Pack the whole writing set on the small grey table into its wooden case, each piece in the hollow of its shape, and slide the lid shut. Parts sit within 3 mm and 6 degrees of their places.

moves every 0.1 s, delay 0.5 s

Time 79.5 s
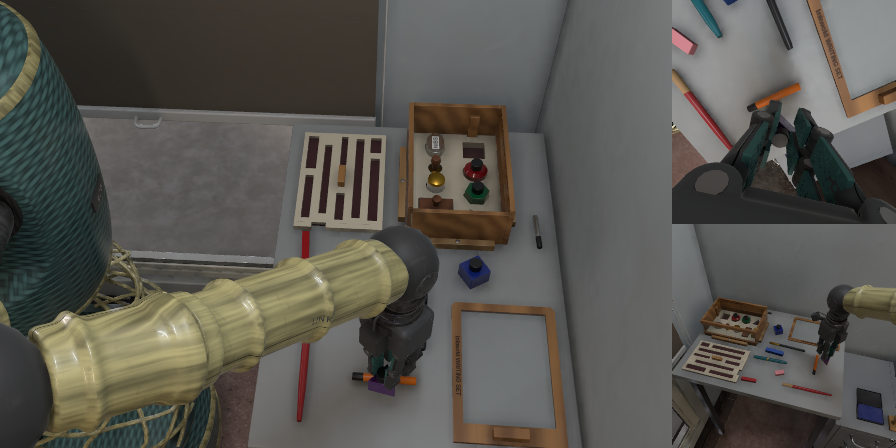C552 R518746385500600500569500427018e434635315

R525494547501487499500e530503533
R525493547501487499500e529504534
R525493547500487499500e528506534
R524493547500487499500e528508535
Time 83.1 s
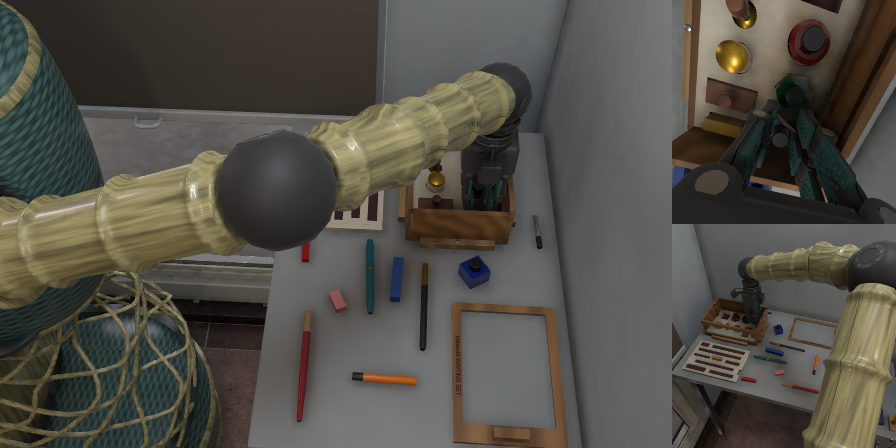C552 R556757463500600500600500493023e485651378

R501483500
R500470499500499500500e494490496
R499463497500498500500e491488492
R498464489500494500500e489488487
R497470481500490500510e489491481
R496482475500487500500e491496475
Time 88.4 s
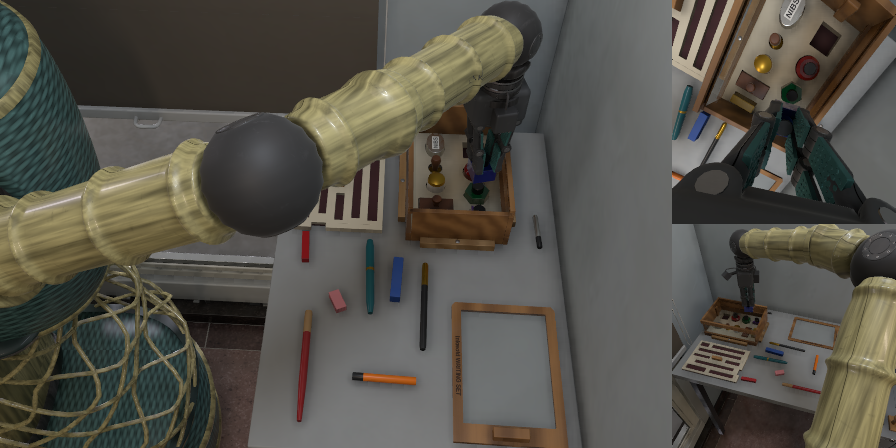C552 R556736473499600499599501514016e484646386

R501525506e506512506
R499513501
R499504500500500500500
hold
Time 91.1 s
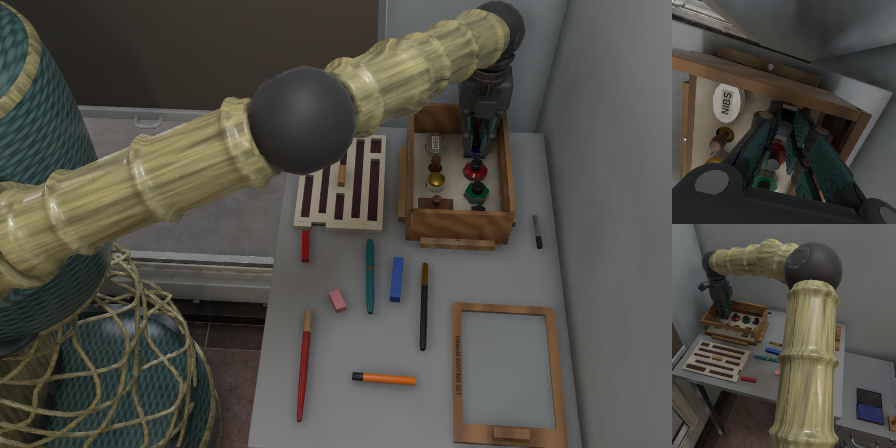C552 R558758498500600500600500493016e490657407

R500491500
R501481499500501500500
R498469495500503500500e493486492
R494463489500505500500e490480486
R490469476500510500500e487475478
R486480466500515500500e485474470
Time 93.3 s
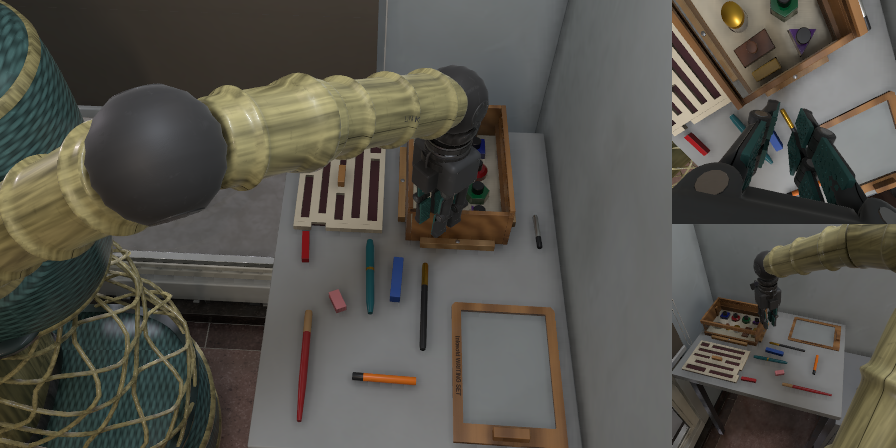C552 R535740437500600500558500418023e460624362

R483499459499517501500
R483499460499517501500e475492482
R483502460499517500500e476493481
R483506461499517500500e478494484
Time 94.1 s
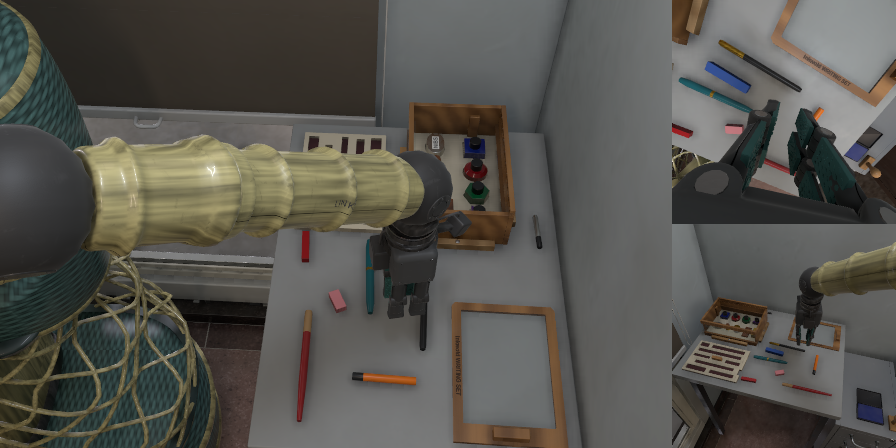C552 R521740403500600500511500401022e441616345

R499512500
R500503501
hold
R500500500
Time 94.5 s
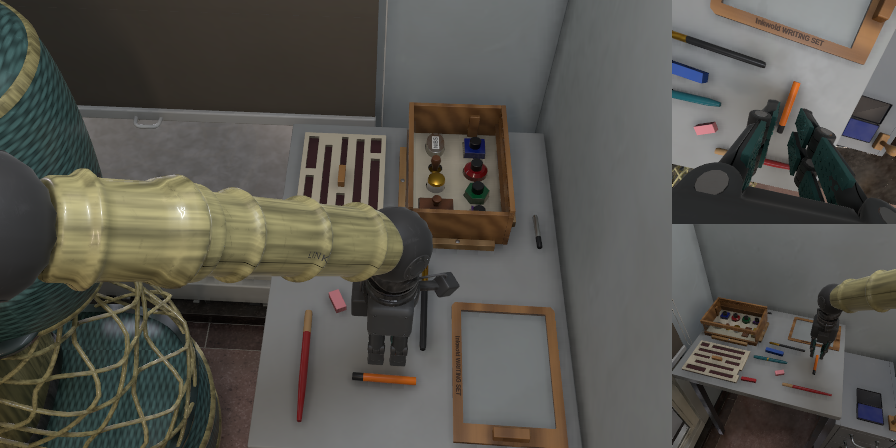C552 R516749389499600500491500400022e435616339

hold
hold
R500499501
R500499501
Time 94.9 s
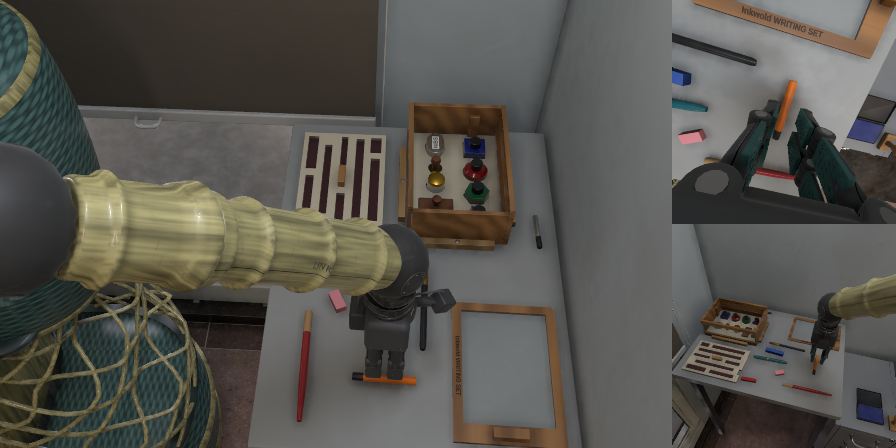C552 R515754388500600499490499401022e438617341

hold
hold
hold
R500508501e504505497
R500515501e509508499
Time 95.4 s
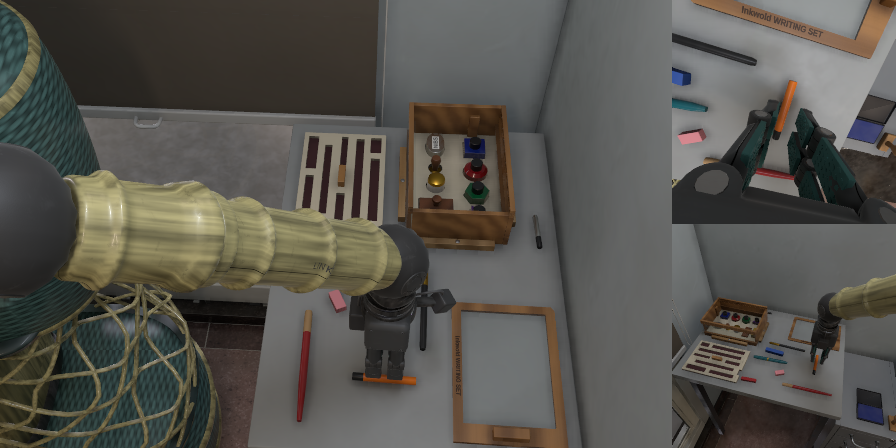C552 R515754388500600499490499401022e438617341

R500521500e512507502
R500521500500499500500e513506504
R499517501
R499512501
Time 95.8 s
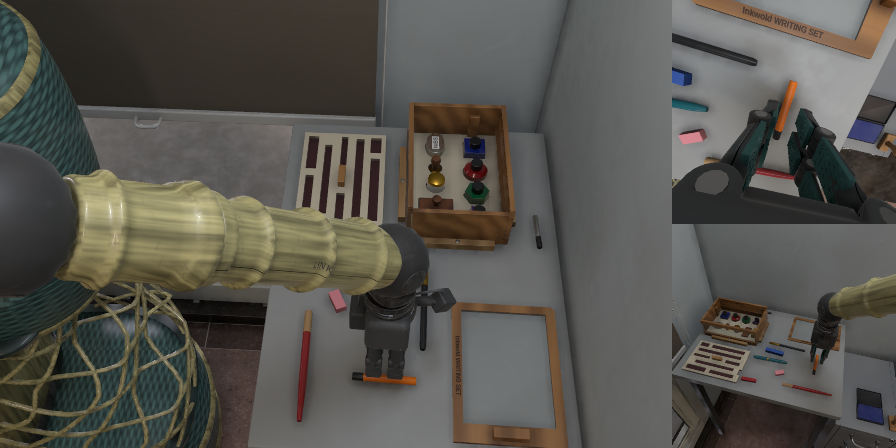C552 R515754389500600499490499401023e438617341

R499506500
hold
hold
R500499500500500500487
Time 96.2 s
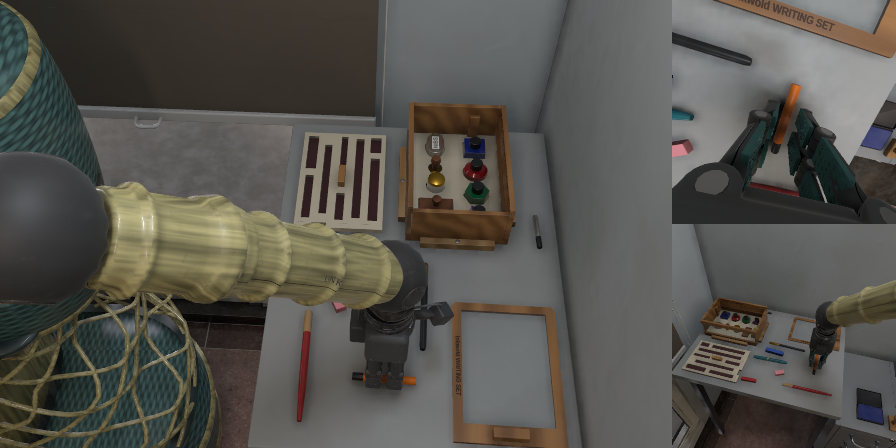C552 R515763389499600499491499400022e443620342

hold
hold
R500500501
hold
hold
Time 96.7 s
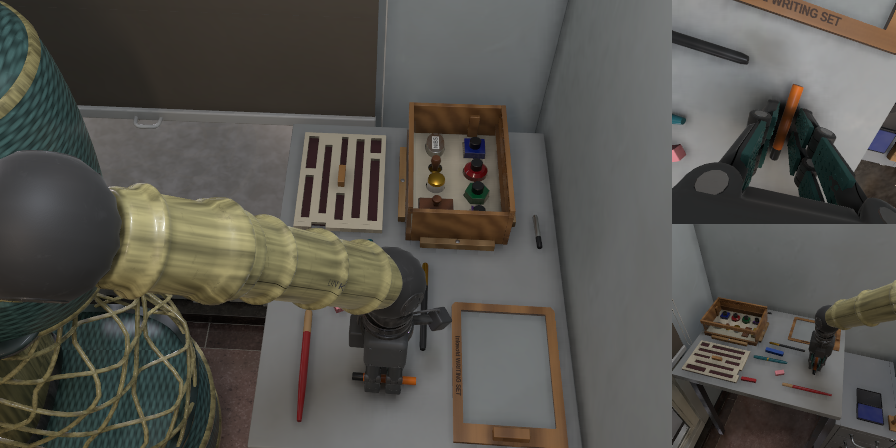C552 R515765389500600499491499400022e445621343

hold
hold
R500500500
R500501499
hold
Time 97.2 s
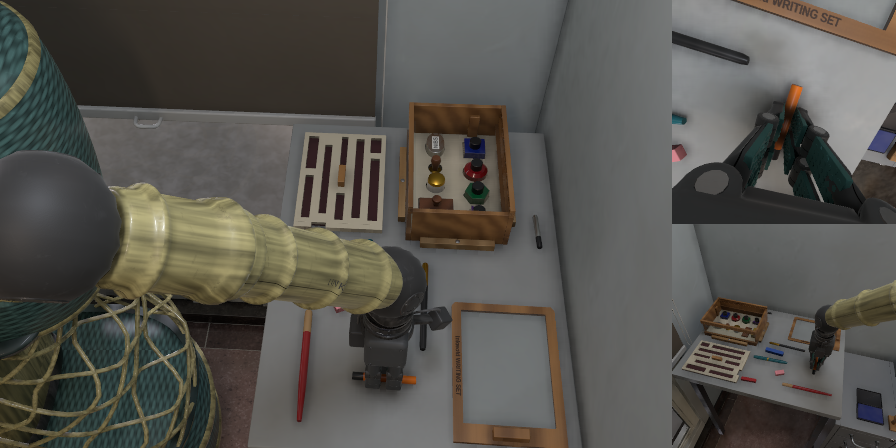C552 R515765389500600499491499400012e445621343

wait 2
R500494501
R499487503500499500500
R496482510500495500500
R494482519500491500500e493495500
R492489527500486500500e499497503
R490497531500483500500e505499507
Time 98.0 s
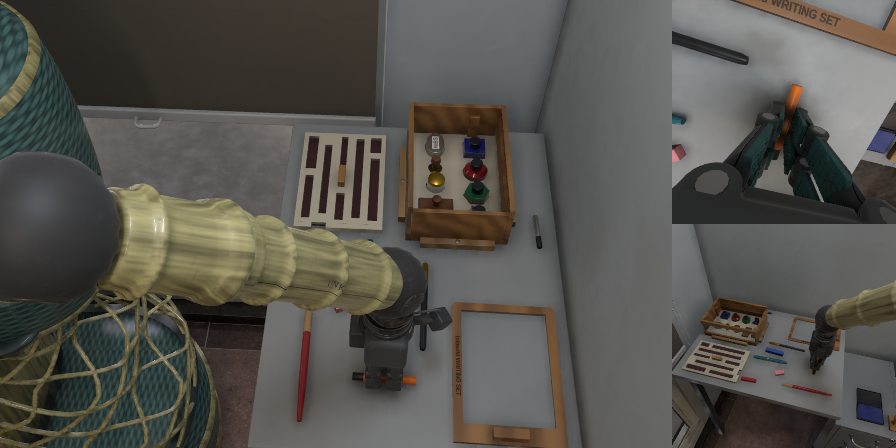C552 R515765388500600499491499400012e445621342

R490500533500483500500e508500509
R489500534500483500500e509501509
R489499534500482500500
R490499534500482500500
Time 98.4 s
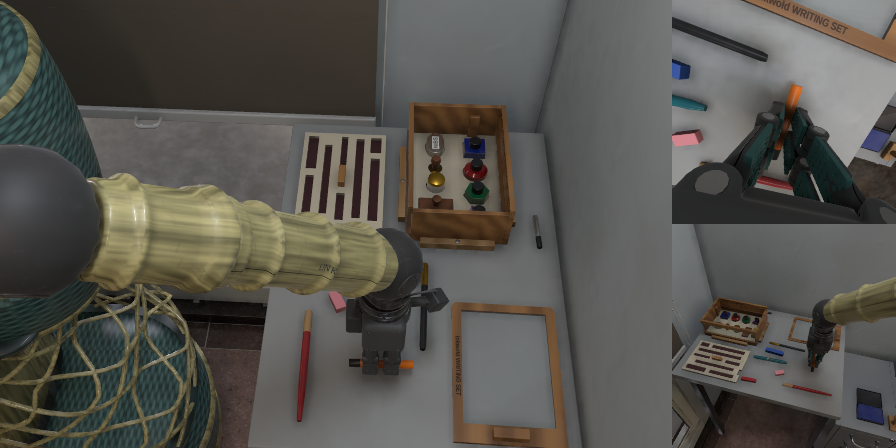C552 R514759393500600499498499400012e442618342

R490499534501482500500
R489499533501483501500e510504508
R489500533501483501500e511504509
R490500533500482500500e511503512
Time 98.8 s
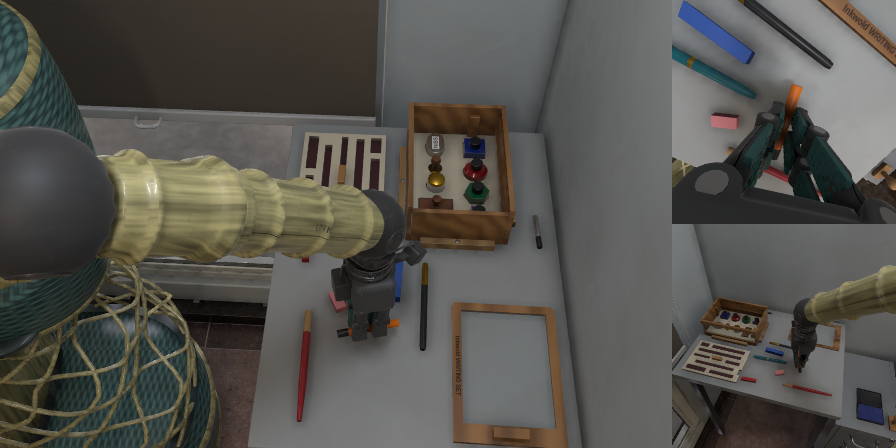C552 R509758407500600499524499403012e445618346

R490499534500482500500e511503513
R489499534501483500500e512503513
R489500533501483500500e512503514
R489500533500482500500e512504515
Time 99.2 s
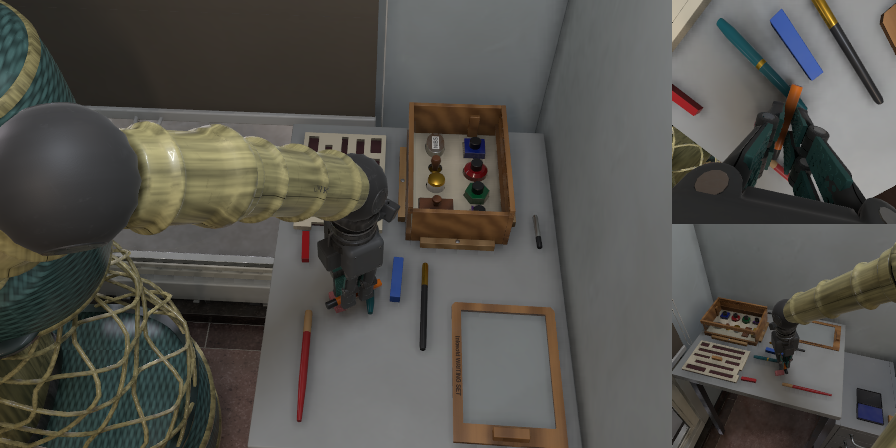C552 R504757422500600499549499413012e449618352

R490500533500482500500
R490499533501483500500
R490499534501483500500
R490499534500482500500e513506517
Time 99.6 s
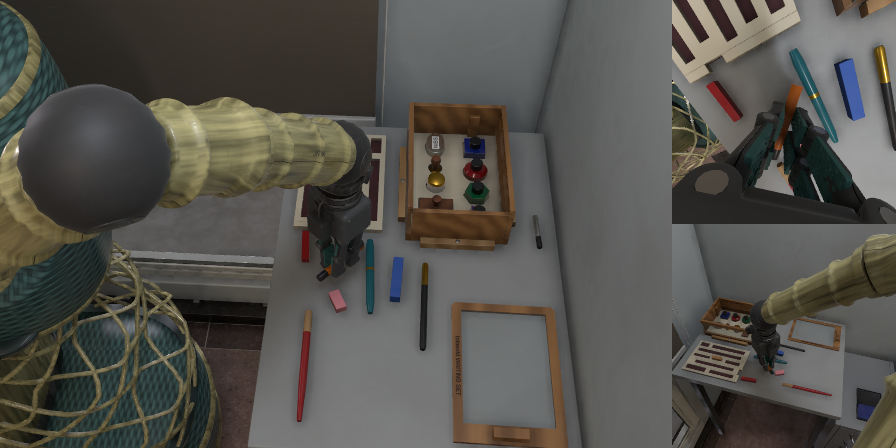C552 R499757436500600499571500429012e454619359

R489500534500482500500
R489500532501483501500
R490499531501484501500
R492500528501486500500
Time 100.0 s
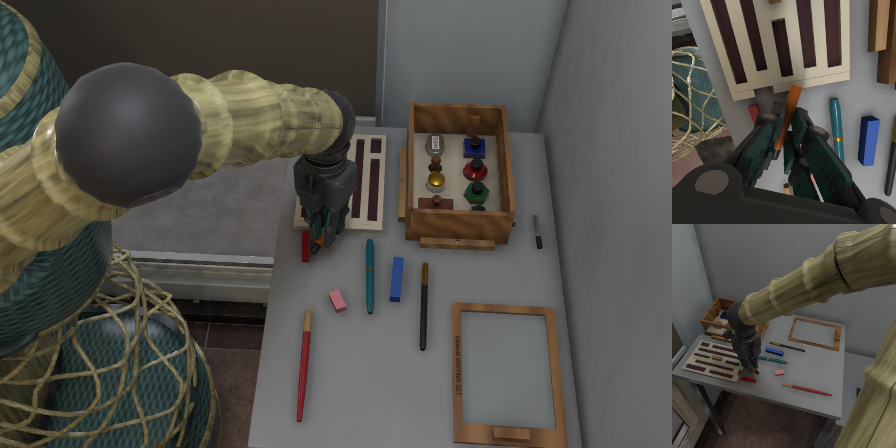C552 R494757451500600499587500451012e459621367

R494506519500490500500e511507514
R496510510500494500500e510508509
R499508504
hold
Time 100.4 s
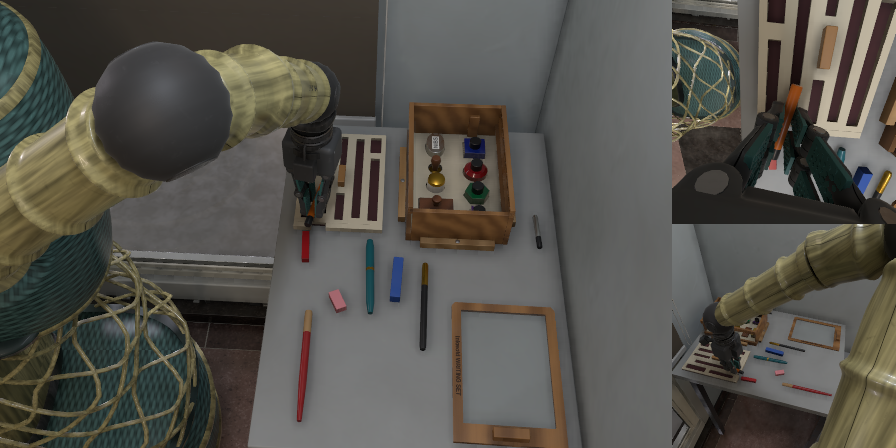C552 R489757465500600499597500476012e464623376

hold
hold
R499503500501500500500
R498506500501499500500
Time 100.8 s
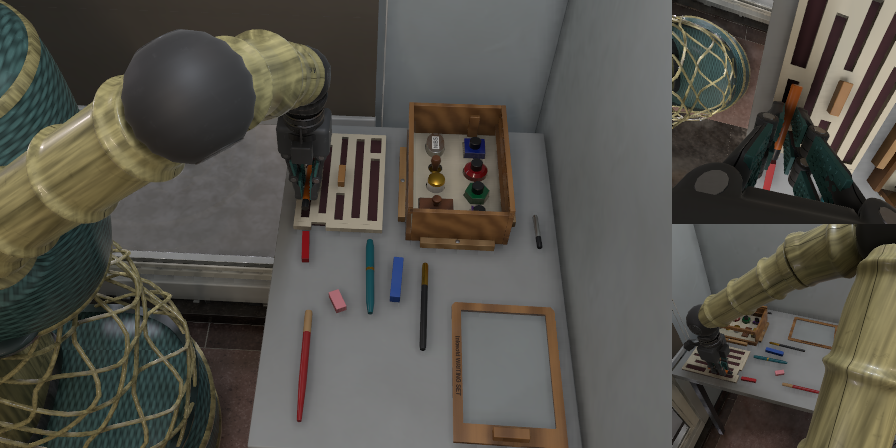C552 R486759474500600499600500492012e468626382

R499507499
R500507500
R500504500
R500501500
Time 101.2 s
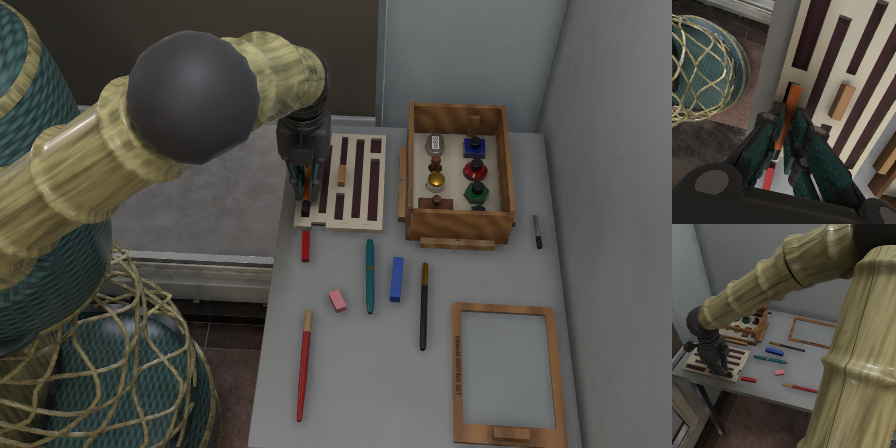C552 R486760474500600499600500492012e469626383

hold
hold
R500500501500500500503
hold
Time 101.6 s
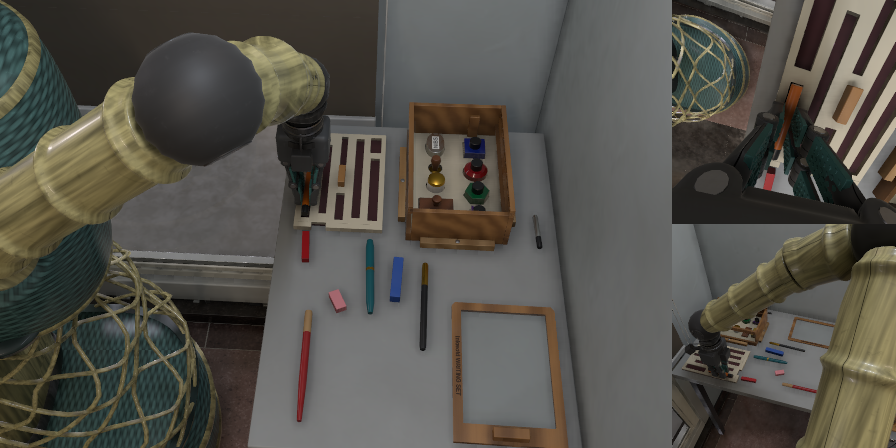C552 R485763474499600500600501493012e470627384

hold
hold
hold
hold
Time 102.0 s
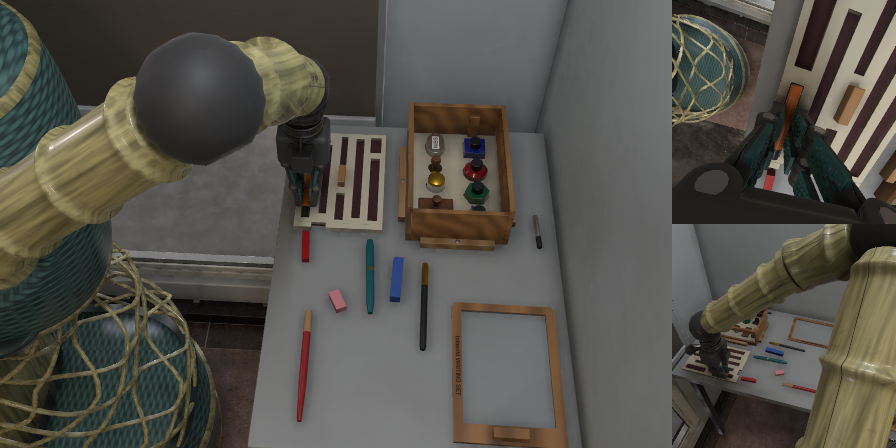C552 R485763474500600500600500493012e470627384

R500492500
R500484498
R500477491
R499474481500499500509e486493471
R499481468500497500500e485497460
R499490458499496500500e484500456
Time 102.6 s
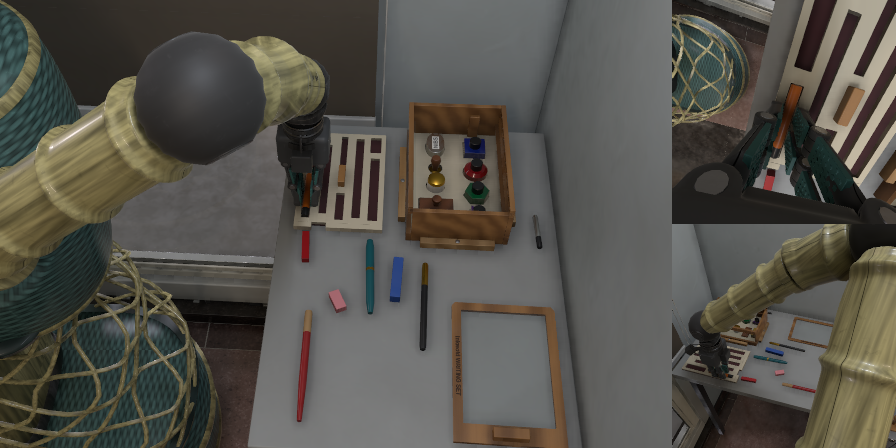C552 R485763474500600500600500493015e470627384

R498496456499496500500e484503457
R499498460499497500500
R500504473
R499509486
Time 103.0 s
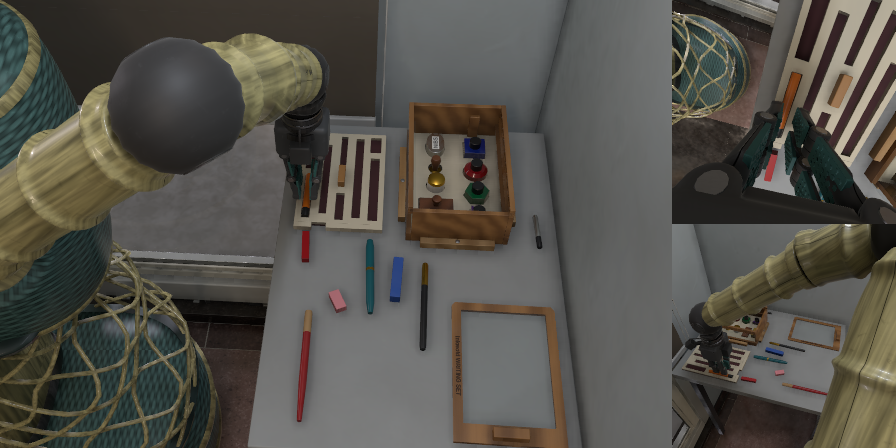C552 R485753468500600500600500495019e463623371

R500507495499499500500
hold
R499500500500500500500
hold
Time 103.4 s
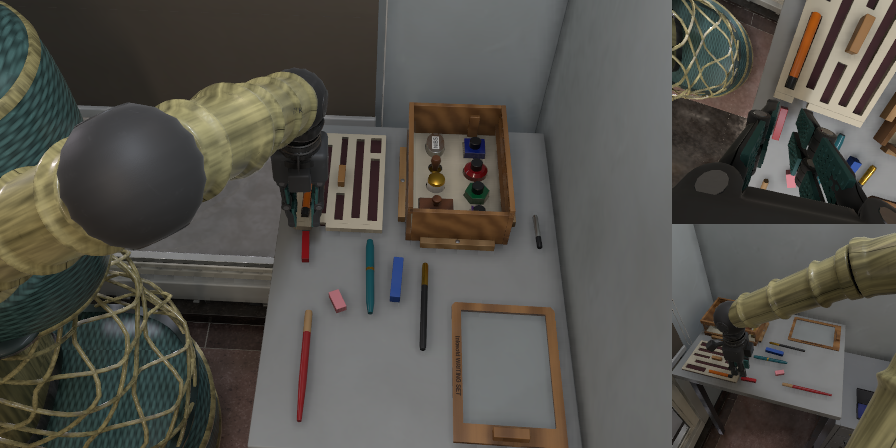C552 R485751452500600500600500500024e458624357

R500502501
R500507501
R500514500
R500519500e511508505
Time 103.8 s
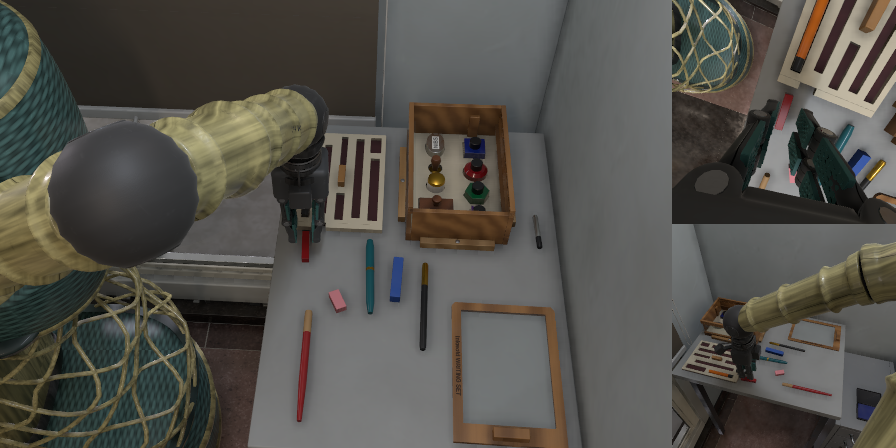C552 R485754448500600499600500501024e458625354

R500520500
R499517500
R499511501
R500505501
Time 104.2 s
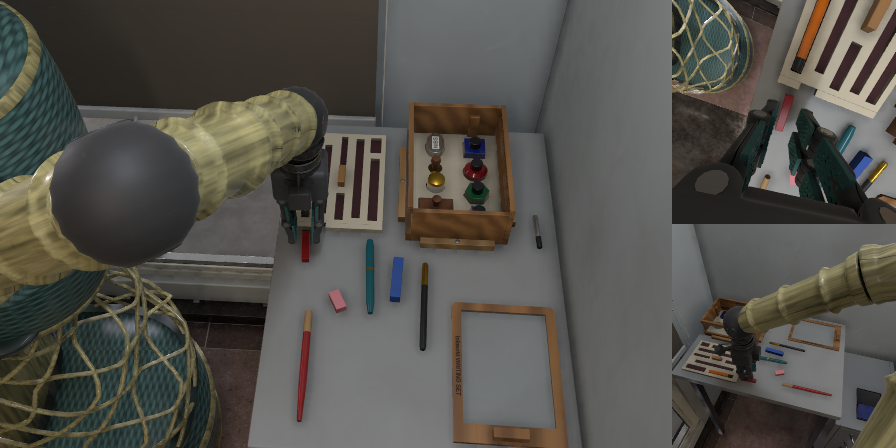C552 R485756448500600499600500500024e460626356

hold
hold
R499499500500501501486
hold
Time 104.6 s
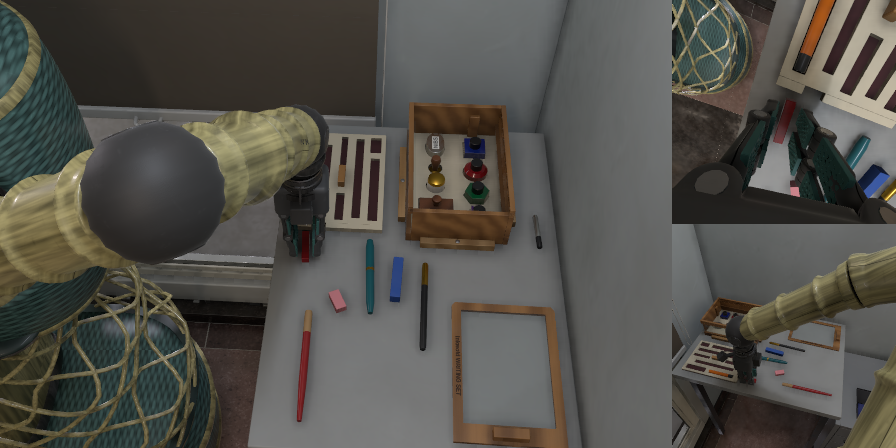C552 R485763448500600499600500500024e463628358

R500500500500500500500
hold
hold
R500500500500500500497
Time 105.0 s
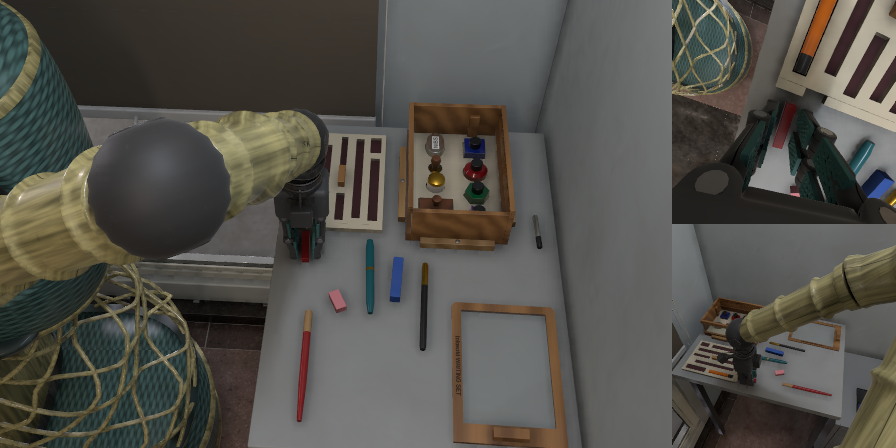C552 R485765448500600500600500500024e464629359

hold
hold
R500493501
R502485502
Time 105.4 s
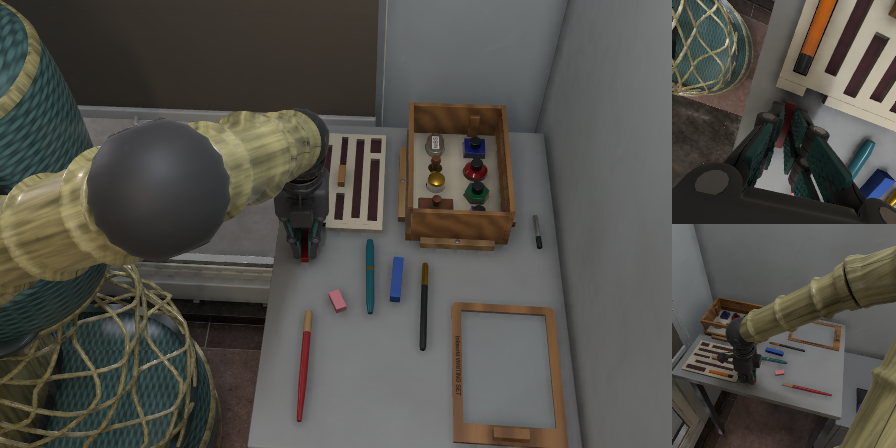C552 R485765448499600500600501500012e464629359

R506475508500501500500e492494497
R512470516500502500500e495493503
R519477527500502500500e505496516
R524489535500503500500e514501529
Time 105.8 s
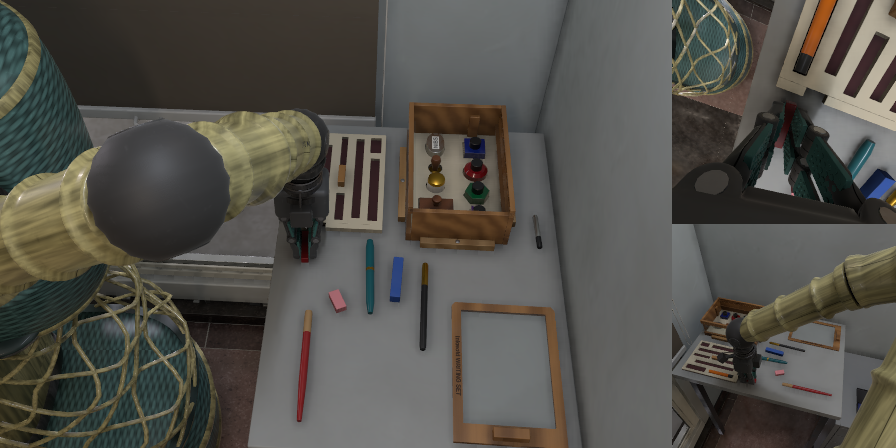C552 R485764448499600499600501500012e464629359

R525503536500504500500e520507534
R522512530500503500500e520510532
R514517518500502499500e516510523
R506518508
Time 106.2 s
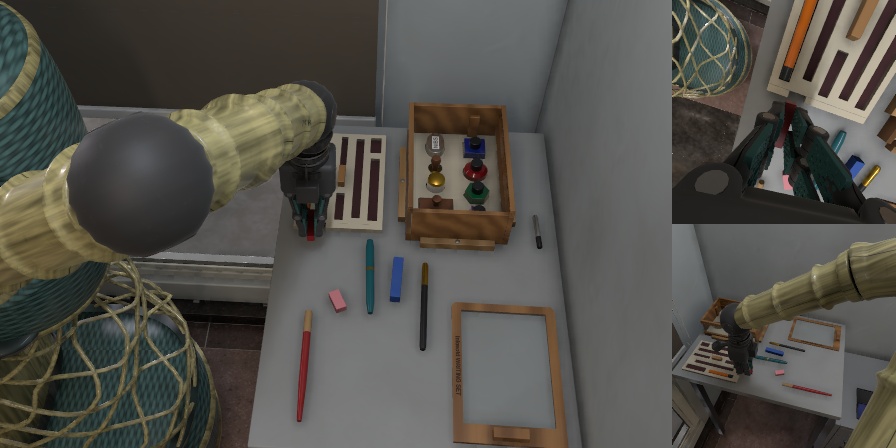C552 R489753453500600500600500498012e461626358

R501511502
hold
R500500500
R500500500
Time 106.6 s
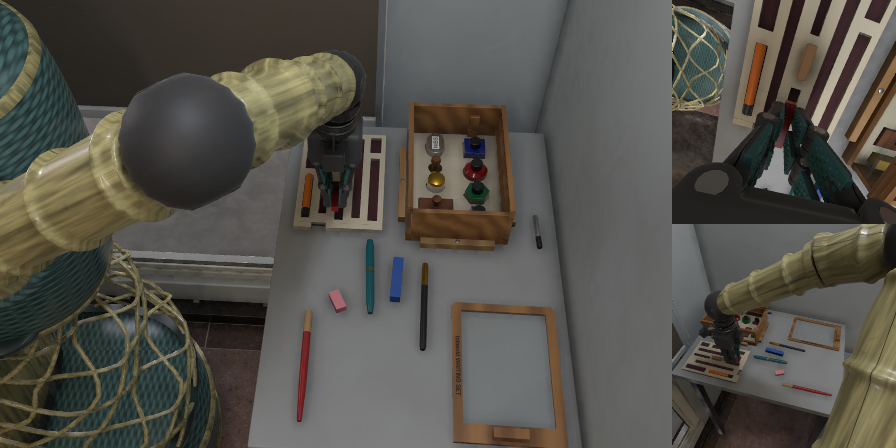C552 R498756467499600499600501493012e468628372

hold
R500502500
R499504500
R500506501
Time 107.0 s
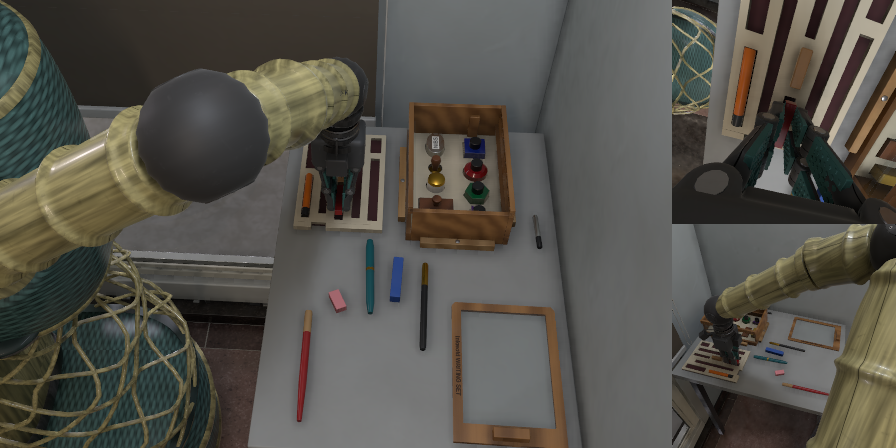C552 R499759468500600499600500493012e471630375

R500506501
R500506500
R500506500
hold
hold
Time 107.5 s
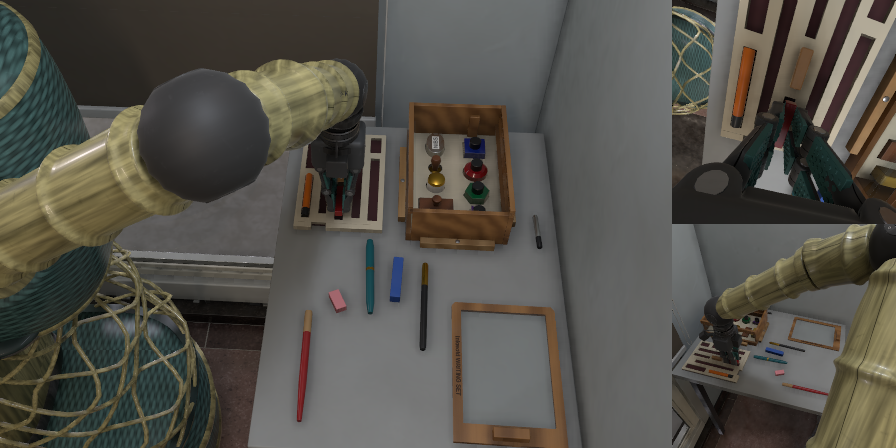C552 R499760469500600499600500493012e471631376

R499500500
hold
R500500500500500500503
hold
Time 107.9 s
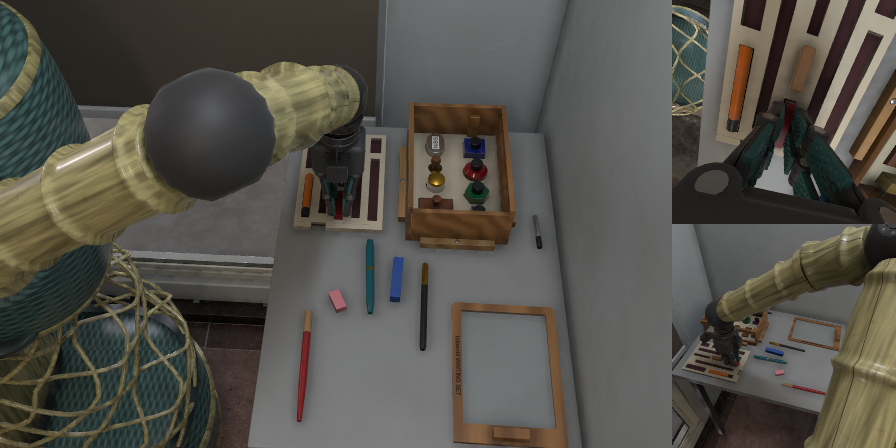C552 R499763469500600499600500493012e472632377

hold
hold
R500491501
R500481501
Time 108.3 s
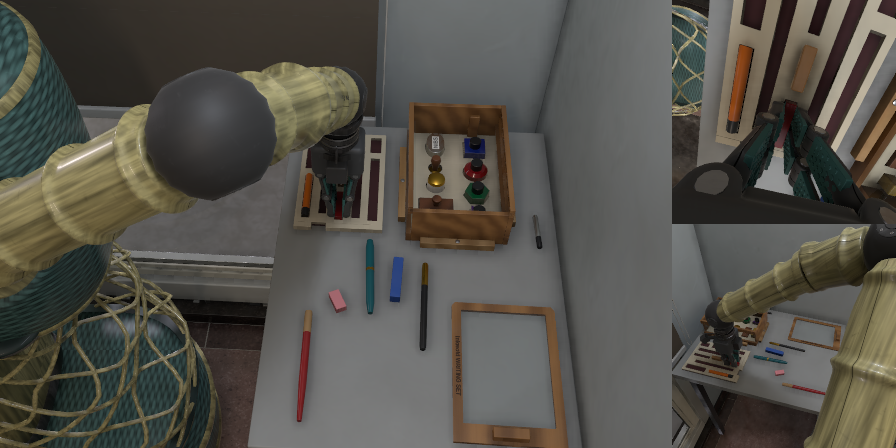C552 R499764469500600499600500493012e472632377

R501467500e489491486
R504457499
R516457497
R528463495500499499503
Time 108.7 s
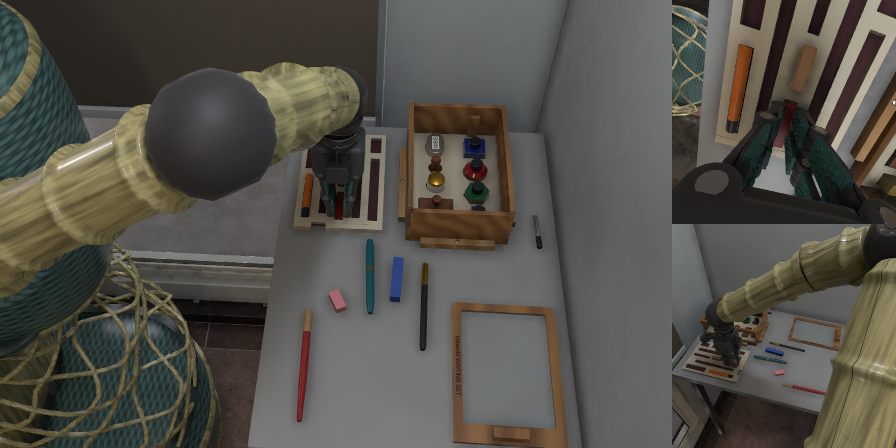C552 R499762469500600499600500493015e472631377

R541477493500499498500e502505491
R549490491500500498500e509512496
R553497490500500498500e512514500
R553498490499499497500e513514502
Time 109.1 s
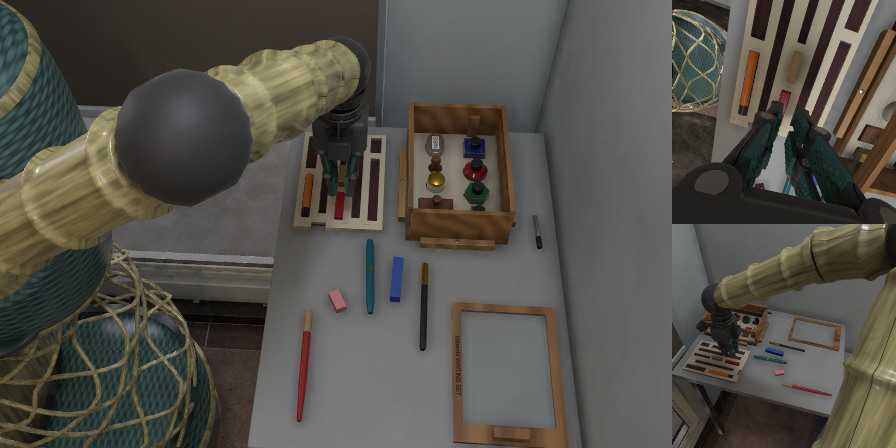C552 R501748468500600500600500493015e467627372

R552498490499499496500e513514503
R552499490500500496500e513515505
R553499491500500497500e514516506
R553498491499499497500e515516508
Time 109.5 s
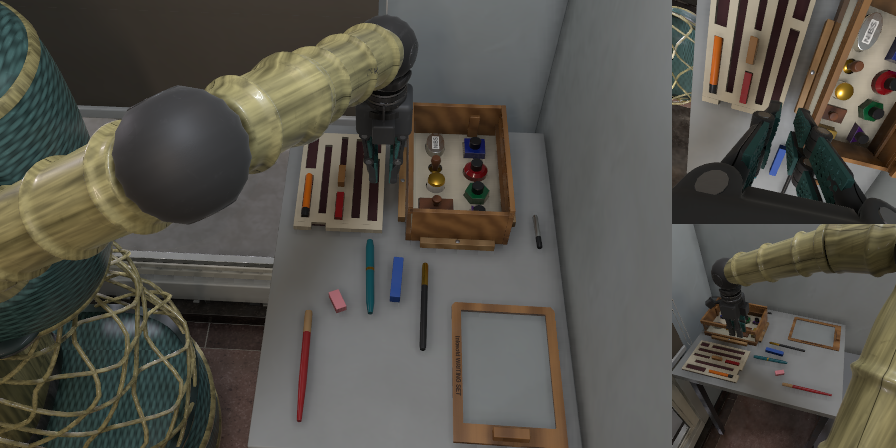C552 R520739465502600500600498493018e467629368

R553499490499499496500e515516509
R552500490500500496500e514517510
R551504490500500496500e515520511
R547511492e516522512
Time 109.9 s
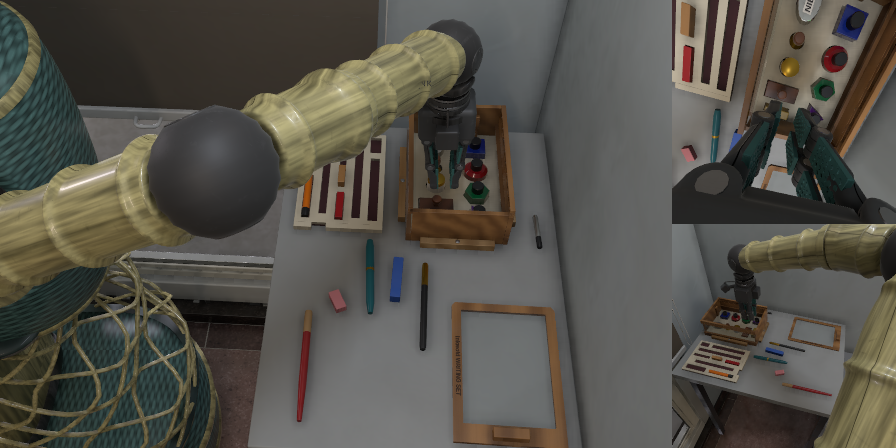C552 R543738462506600500600494494018e473635369

R536524494499499497500e516523511
R523535496e514522507
R511534499500500498500e510517504
R503526500e506511502
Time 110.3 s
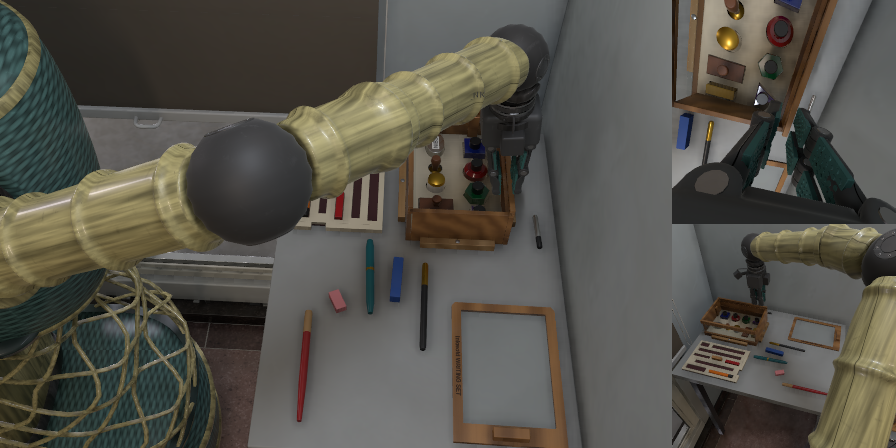C552 R566737458510600500599490495018e480643373

R499515501
hold
hold
hold
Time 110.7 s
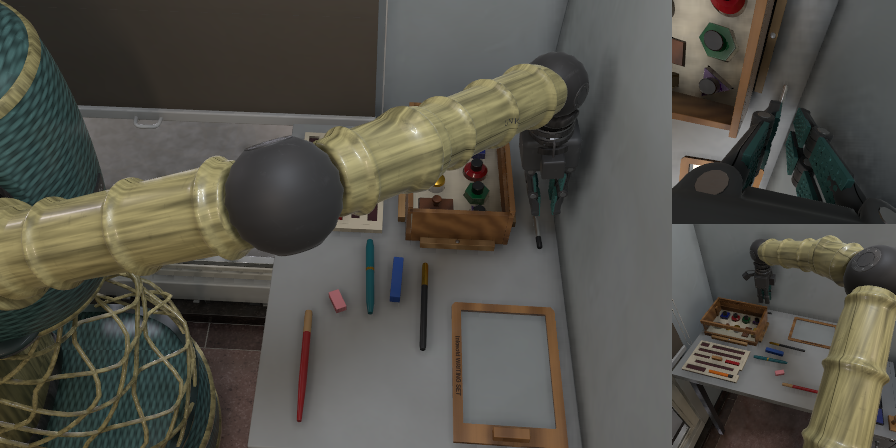C552 R580749456512599499599488496018e487654378

R500507500
R500516501
R500522501
R500521500
R500517500
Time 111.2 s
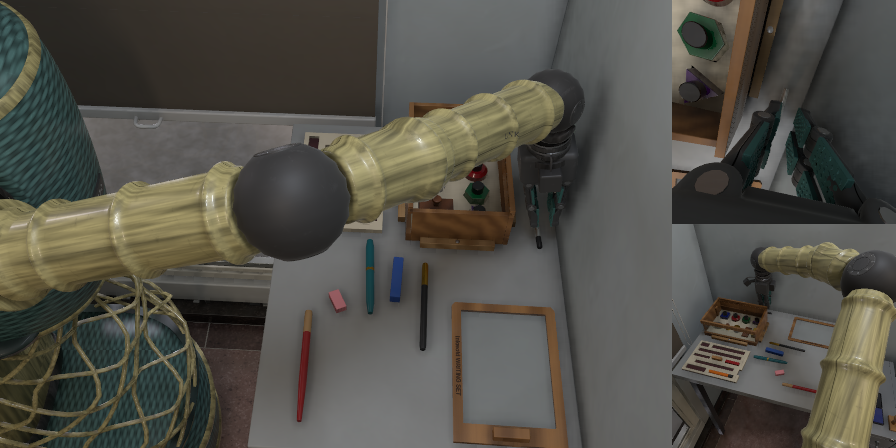C552 R580754456513599499599487496018e488657379

R499513500e503507499
R499507501e502505498
hold
R500500500
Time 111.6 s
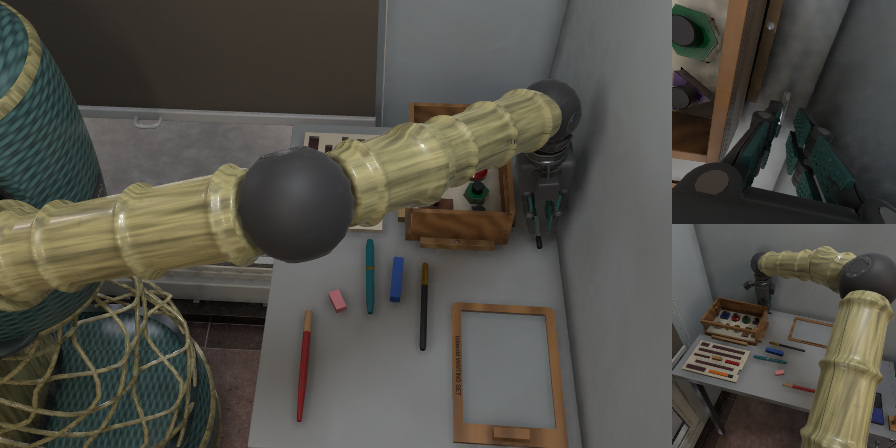C552 R580760456513599499599487496018e490659379

R500500500500500500490
hold
hold
hold
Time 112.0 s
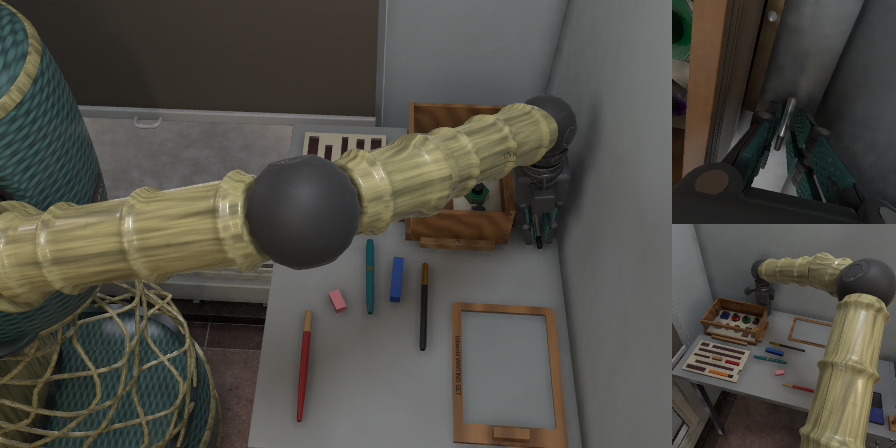C552 R580766456513599499599487496018e491662380

hold
hold
R500490500
R501478500
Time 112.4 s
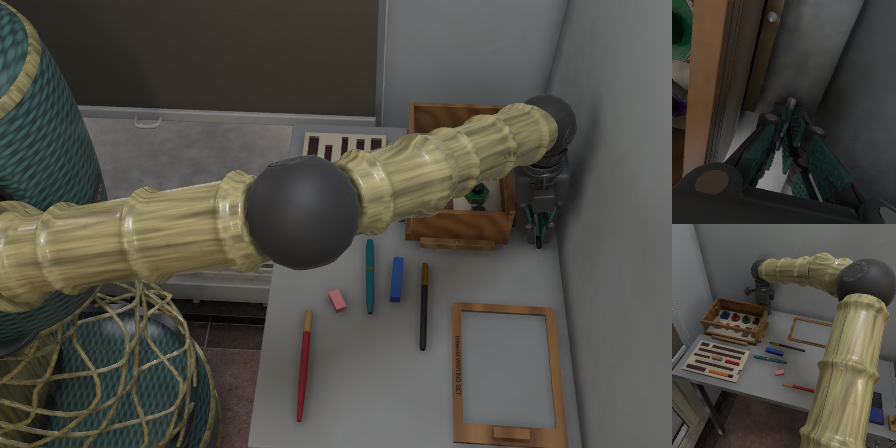C552 R580766456513599499599487496009e491662380

R500462500
R498453501e490481496
R493453504e489480496
R484461509500500501500e488479499
R470476519500500502500e488478502
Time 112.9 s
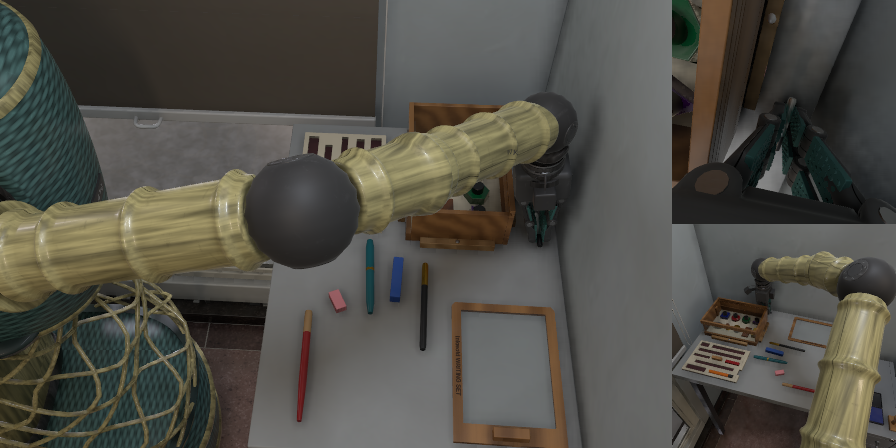C552 R580763456513599499599487496009e491661379

R458491527500500502500e490480504
R453498529500501503500e491482506
R452500529500501503500e491484507
R452501529500500503500e491485508
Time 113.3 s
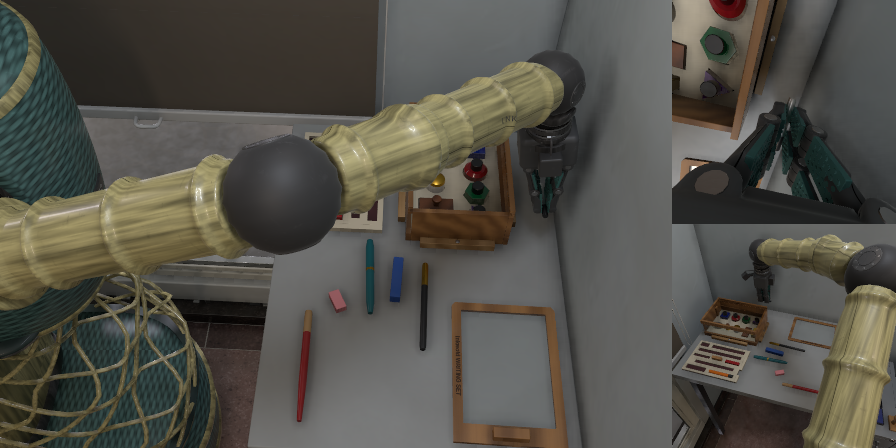C552 R578744457513599499599487496009e487653378

R452500529500500503500e492485510
R452500530500501503500e492486511
R452500530501501503500
R452500529501500504500
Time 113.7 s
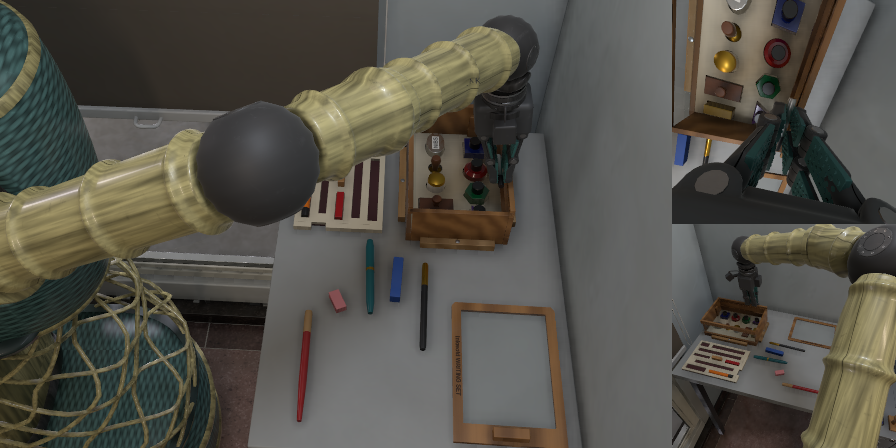C552 R559740468510599499599490495009e481644379

R452499529500500504500
R452500530500501503500e494490517
R453502530500501503500e495492516
R456510527501500503500e498495519
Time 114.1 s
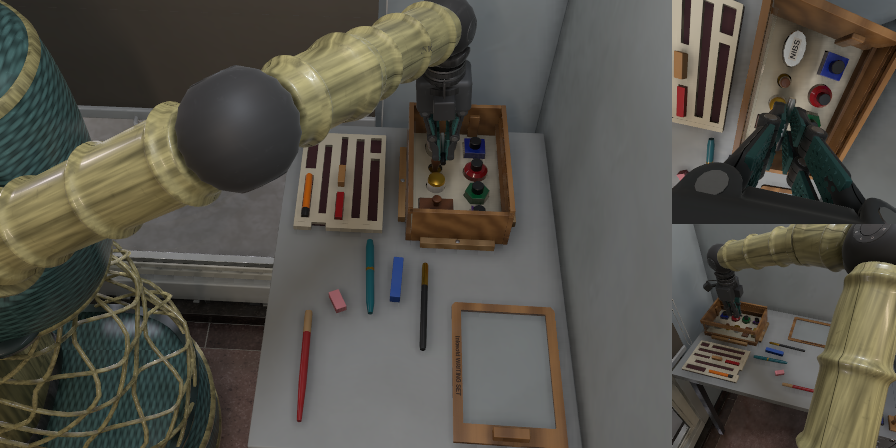C552 R538740480507600499600493494009e477636384

R462519524501500503500e501499520
R474531516e507507519
R486540508e511513517
R494537503e511514513
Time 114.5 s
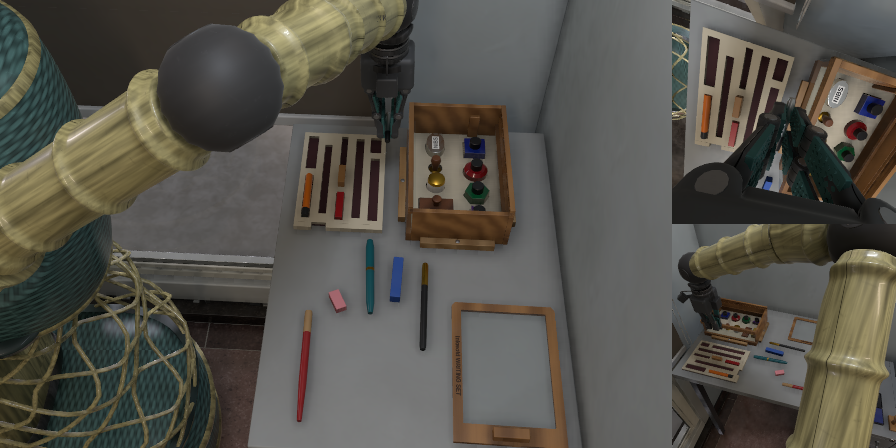C552 R516740492503600499600497493009e473630391

R498528501
R499514500
R500504500
hold
